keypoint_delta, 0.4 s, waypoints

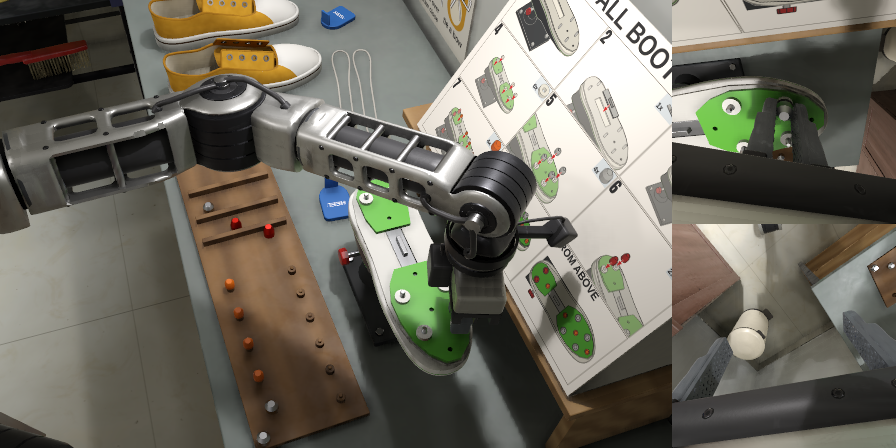R -146 517 91, 0 100 0, 9 0 100, 110. L 141 692 410, 0 100 0, -3 0 -100, 16. Base. Camera 873, 0 79 61, 100 0 0

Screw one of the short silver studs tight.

R500500500 L500500500476500520524500480 B500500500
